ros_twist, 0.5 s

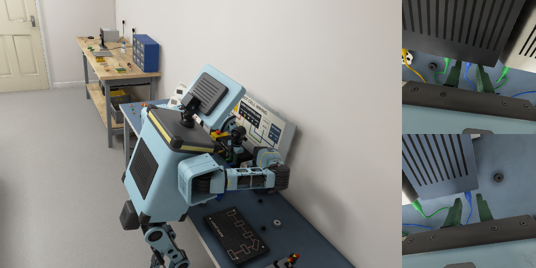R 489 -106 88, 1 -1 -100, 2 -100 1, 30. L 490 116 88, 1 2 -100, 0 -100 -2, 30. Base. Camera -495 -1038 1156, 45 73 -52, 88 -46 12

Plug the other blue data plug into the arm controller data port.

right_twist: {linear: {x: -0.087, y: -0.032, z: 0.150}, angular: {x: 0.01, y: 0.01, z: 0.00}}
right_gripper: {position: 0.069}
left_twist: {linear: {x: -0.084, y: 0.029, z: 0.151}, angular: {x: 0.00, y: -0.01, z: 0.00}}
left_gripper: {position: 0.070}
cmd_vel: {linear: {x: 0.000, y: 0.000}, angular: {z: 0.000}}
